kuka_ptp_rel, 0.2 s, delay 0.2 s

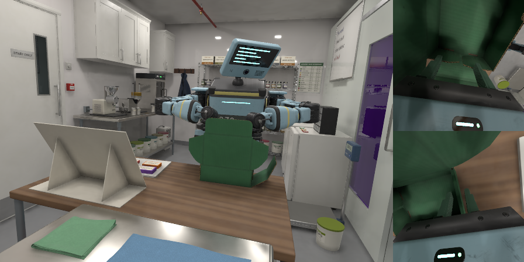R joints 105 30 -91 104 68 -85 78, 518 -115 965, 30 -4 -95, -5 -100 2, 28. L joints 107 26 -96 89 88 -83 -30, 520 116 948, 1 1 -100, -100 4 -1, 75. Torso joints 465. Base. Camera 1628 86 1280, -96 -21 -17, -22 97 4

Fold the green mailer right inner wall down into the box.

R: PTP_REL {A1 0.09, A2 0.01, A3 0.18, A4 -0.05, A5 0.52, A6 -0.46, A7 0.19}
L: PTP_REL {A1 0.01, A2 -0.05, A3 0.00, A4 -0.01, A5 0.00, A6 -0.02, A7 0.04}
L: GRIP(76.2)
